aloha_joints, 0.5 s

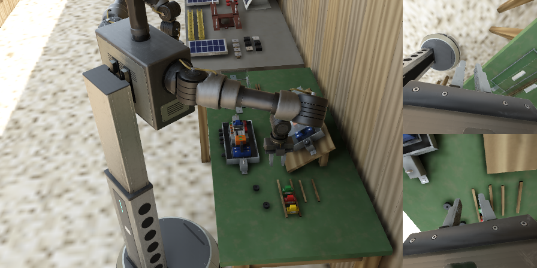R joints 82 56 -121 116 -57 -19 -89, 377 -378 100, 0 0 -100, 81 -58 0, 36. L joints 103 54 -120 128 -70 -6 64, 395 349 229, 0 0 -100, 99 -13 0, 20. Torso joints 922. Base. Camera -591 -1209 1329, 45 62 -65, 78 -62 -5
[1.799, 0.945, -2.099, 2.241, -1.217, -0.103, 1.117, 0.18, 1.436, 0.983, -2.111, 2.028, -1.000, -0.338, -1.555, 0.32, 0.922, 0.000, 0.000, 0.000]

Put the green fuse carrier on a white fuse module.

[1.796, 0.945, -2.100, 2.236, -1.215, -0.104, 1.112, 0.18, 1.406, 1.169, -2.170, 1.900, -0.866, -0.285, -1.874, 0.32, 0.923, 0.000, 0.000, 0.000]
